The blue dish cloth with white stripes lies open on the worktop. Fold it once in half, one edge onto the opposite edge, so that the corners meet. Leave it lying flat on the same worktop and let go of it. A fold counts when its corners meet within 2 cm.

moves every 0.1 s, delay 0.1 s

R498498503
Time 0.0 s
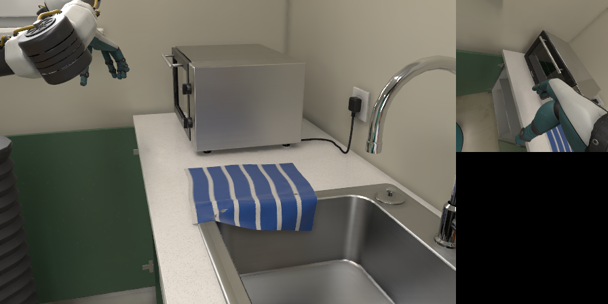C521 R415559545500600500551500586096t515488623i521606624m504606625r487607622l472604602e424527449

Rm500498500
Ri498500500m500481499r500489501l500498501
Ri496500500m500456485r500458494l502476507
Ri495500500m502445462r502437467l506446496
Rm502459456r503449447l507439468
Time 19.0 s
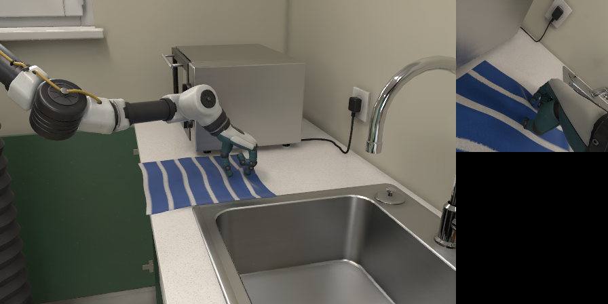C521 R509613513501600501597499523020t515520624i515565625m506543574r490540566l478539560e415559465

R496502499i500496500
Ri500495500
R496503499i501494500
R496503499i501493499
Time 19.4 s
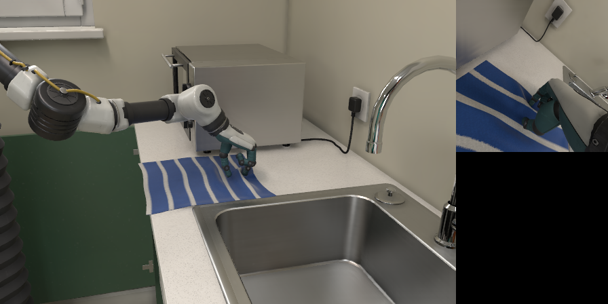C521 R509613512501600501597499523019t515519624i515562626m506543574r490540566l478539560e415559464

Ri501492499
R496503499i501492499
Ri501493499
Ri501493499
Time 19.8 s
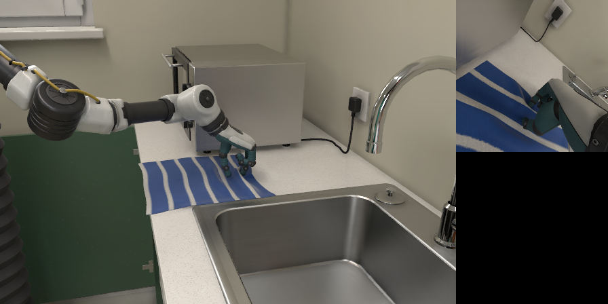C521 R508613512501600501597499523017t515519624i516557626m506543574r490540566l478539560e415558463

Ri501493498
Ri501494498
Rt500503500i501498499
Rt500507500i501496499m500500499r500500498l501500499
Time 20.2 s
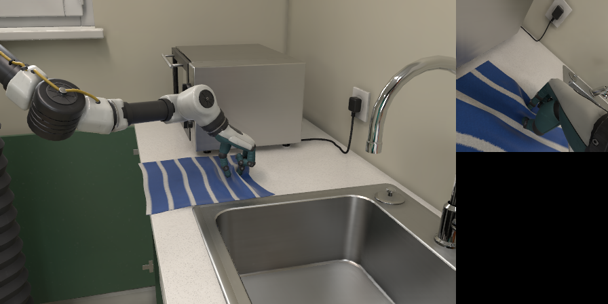C521 R508613512501600501597499523011t515520624i517549624m506543574r490540566l478539560e415558463

Rt500511499i501493498m500500497r500500497l501500497
Rt500513498i501490496
Rt501512498i502491496m500500497r500500497l501500497
R498501501t501511498i502491496m500500497r500500497l501500498
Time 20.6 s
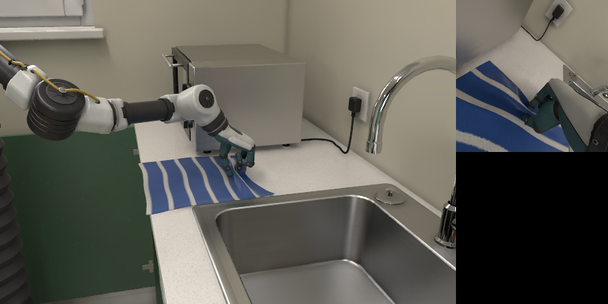C521 R508614512500600500597500523001t515528623i518543623m506544572r490540564l479539557e415558463

Rm500500497r500500497l500500498
Rt501511498m500500497r500500497l500500498
Rt501512498m500500497r500500497l500500498
Rm500500497l500501498
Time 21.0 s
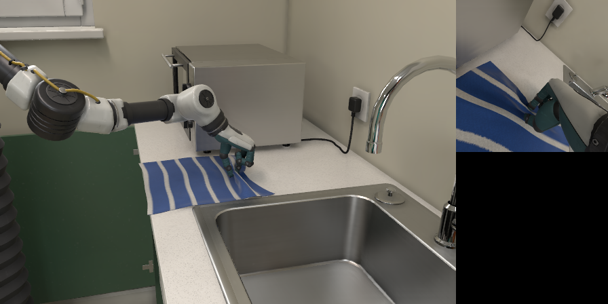C521 R508613512500600500597500523000t515529624i518543623m506544568r490540561l479540555e415558463

R499501500m500500497r500501497l500501498
R499501500t502512497m500500497l500501498
Rm500501498
Rr499501499l500501499
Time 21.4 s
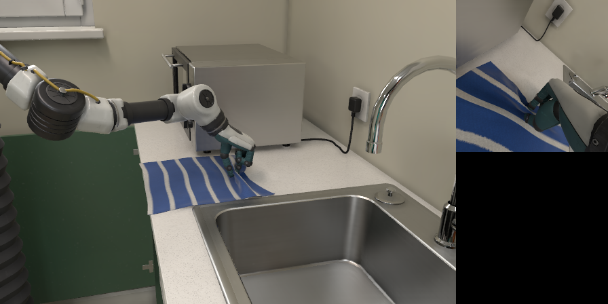C521 R508613512500600500597500523000t514529624i518543623m506544564r490541557l478541552e415558463

R496495500498501500500m500501499
R493485500496501499500r500502499
R486475499492502499500
R477469497488503500500
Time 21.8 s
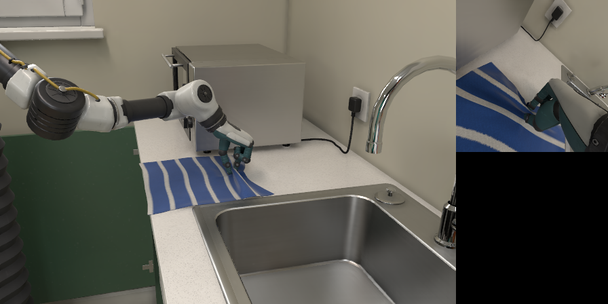C521 R506610512501600496598500522000t514529624i518543623m506545563r490542556l478542551e415557462

R468472497486504500500
R463479496484505499500
R460487495484505499500
R457493495485505499500
